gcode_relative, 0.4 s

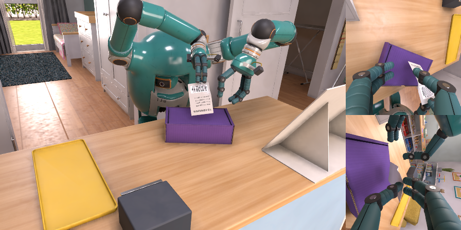R 477 30 994, 85 -18 -49, 48 -10 87, 0, tips 0 -10 147, 12 7 147, -12 6 146. L 550 104 961, 6 -43 -90, 11 -89 44, 39, tips 0 29 145, 12 -27 146, -12 -28 146. Base. Camera 1309 -261 1269, -88 21 -42, 21 98 3

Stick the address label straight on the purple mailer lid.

T1 G91 G1 X0.0 Y0.0 Z0.0 A0.0 B0.0 C0.0 S3.3
T1 M100 (thumb) 0.0 -6.0 -1.9
T2 G91 G1 X0.0 Y0.0 Z0.0 A0.0 B0.0 C0.0 S39.4
